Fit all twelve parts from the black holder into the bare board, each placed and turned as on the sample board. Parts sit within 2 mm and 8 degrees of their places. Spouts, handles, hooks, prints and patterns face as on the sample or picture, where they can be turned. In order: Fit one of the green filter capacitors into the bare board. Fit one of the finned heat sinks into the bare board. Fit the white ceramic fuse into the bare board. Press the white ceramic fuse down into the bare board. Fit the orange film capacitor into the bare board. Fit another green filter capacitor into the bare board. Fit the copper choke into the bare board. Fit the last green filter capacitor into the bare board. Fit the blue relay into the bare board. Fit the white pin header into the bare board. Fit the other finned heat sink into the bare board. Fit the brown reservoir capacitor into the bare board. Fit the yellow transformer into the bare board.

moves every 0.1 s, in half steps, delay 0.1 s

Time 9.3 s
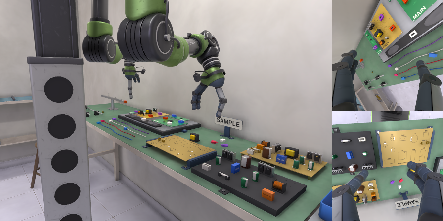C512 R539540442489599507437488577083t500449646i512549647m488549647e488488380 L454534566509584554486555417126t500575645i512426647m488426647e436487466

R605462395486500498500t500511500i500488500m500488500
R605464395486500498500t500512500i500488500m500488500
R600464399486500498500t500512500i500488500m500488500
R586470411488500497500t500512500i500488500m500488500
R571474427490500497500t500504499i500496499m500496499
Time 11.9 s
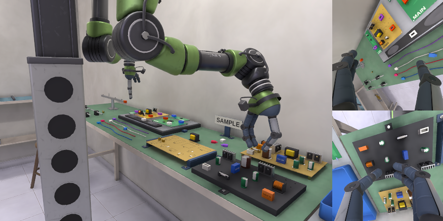C512 R567560399497600499453500588024t500479646i512520647m488520647e483488380 L454534566509584554486555417126t500575645i512426647m488426647e436487466

R496560495
R498536497
R499522498
hold
hold
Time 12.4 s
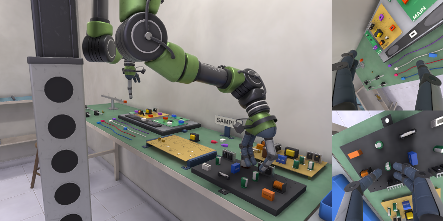C512 R566572398500600500459500591024t500479646i512520647m488520647e485488381 L454534566509584554486555417126t500575645i512426647m488426647e436487466

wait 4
R500498500
hold
hold
R500506500
R500514497502502499500
R500522497
R500526497
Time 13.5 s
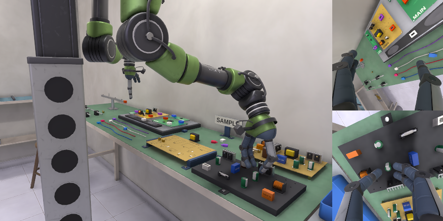C512 R567573398500600500459500591024t500479646i512520647m488520647e485488381 L454534566509584554486555417126t500575645i512426647m488426647e436487466

R500522497
R499518498
R499512498
hold
hold
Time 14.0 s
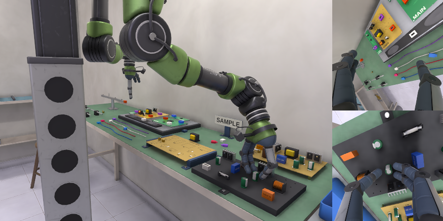C512 R567578398500600500460500591024t500479646i512520647m488520647e487488382 L454534566509584554486555417126t500575645i512426647m488426647e436487466

hold
hold
R498500497
R496500495
hold
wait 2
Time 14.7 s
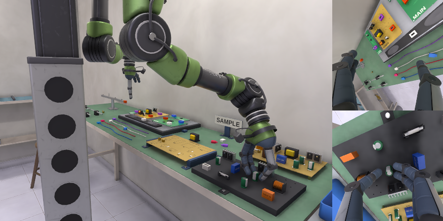C512 R567578398500600500460500591024t500479646i512520647m488520647e487488382 L454534566509584554486555417126t500575645i512426647m488426647e436487466

Rt500505500i500495500m500495500
Ri500494500m500494500
Rt500506500i500494500m500494500
Rt500506500i500494500m500494500
Rt500506500i500494500m500494500
Rt500506500i500494500m500494500
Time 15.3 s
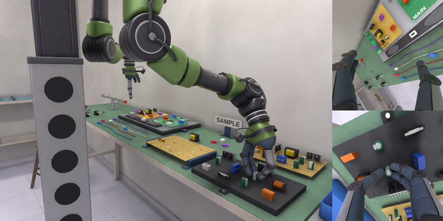C512 R567578398500600500459500591012t500485646i512514647m488514647e487488382 L454534566509584554486555417126t500575645i512426647m488426647e436487466

Rt500500499i500493499m500499499
Rt500503499i500497499m500496498
Rt500507497i500496498m500493497
Rt500509497i500496498
R499498498
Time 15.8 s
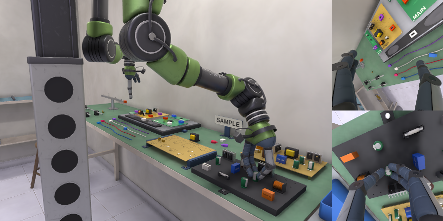C512 R566578398500600500459500591007t500487646i512510647m488512647e487488382 L454534566509584554486555417126t500575645i512426647m488426647e436487466

R499488498i500495498m500493498
R496476501500504500500
R489464505500512497500
R479456515500524497500
R464456526502536496500
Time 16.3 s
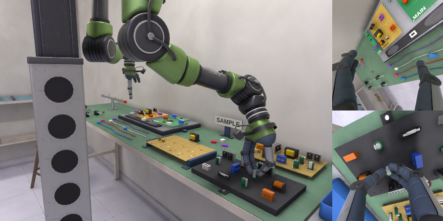C512 R566576398501600500461500592006t500488646i512510647m488512648e486488382 L454534566509584554486555417126t500575645i512426647m488426647e436487466

R455462537502544496500
R446474544505548496500t500508497m500492497
R441484548505548496500t500509496i500494497
R439490549506548498500t500510496i500493497m500491496
R439494549506550498500
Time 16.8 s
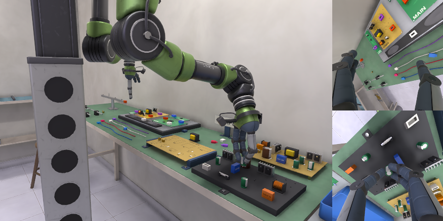C512 R558569405504600502488499599006t500488646i512510647m488512648e483488379 L454534566509584554486555417126t500575645i512426647m488426647e436487466

R439498549509550499500
R437498550509550499500
R437500550510548500500
R436500548510548500500
R438500547510550500500
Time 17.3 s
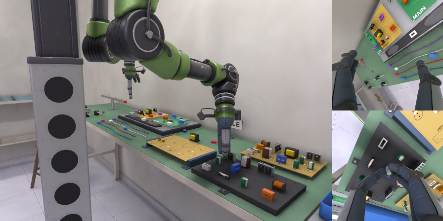C512 R546568415507600505522494597005t500488645i512510647m488512647e482488377 L454534566509584554486555417126t500575645i512426647m488426647e436487466

R438500547511550502500
R439498549510550503500
R439498549511548505500
R440498550509548506500
R439500549509548506500
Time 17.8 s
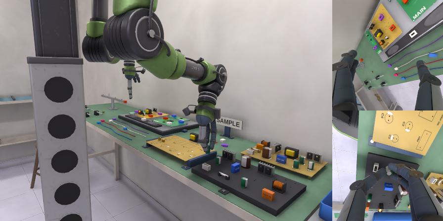C512 R534568425509599508553488584005t500488645i512510647m488512647e482487374 L454534566509584554486555417126t500575645i512426647m488426647e436487466

R440502550506550508500
R442502549501550509500
R442506549498550511500
R443508548495548511500
R449514542494542509500
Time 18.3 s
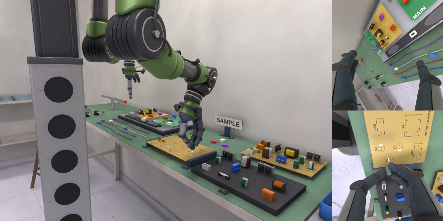C512 R522569435507599508579489561005t500488645i512510647m488512647e484488374 L454534566509584554486555417126t500575645i512426647m488426647e436487466

R457518536493536507500
R470522524495526506500
R482522516495516504500
R491518504
R497512502
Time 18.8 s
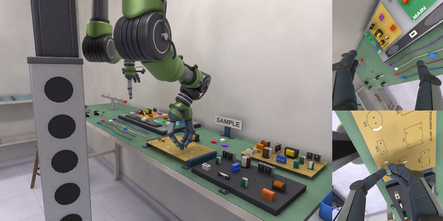C512 R514572442504600502591496541005t500488645i512510647m488512647e487488377 L454534566509584554486555417126t500575645i512426647m488426647e436487466

hold
R499502498501500502500
R499500498
hold
R499500498
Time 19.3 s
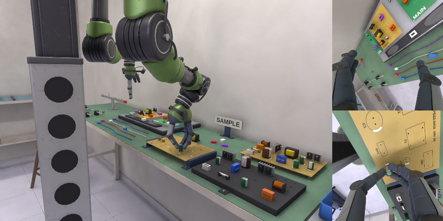C512 R514574443503600502592497540005t500488645i512510647m488512647e488488378 L454534566509584554486555417126t500575645i512426647m488426647e436487466

hold
R499500498500496500500
R498500497497488500500
R498502497497486500500
hold
R500504497
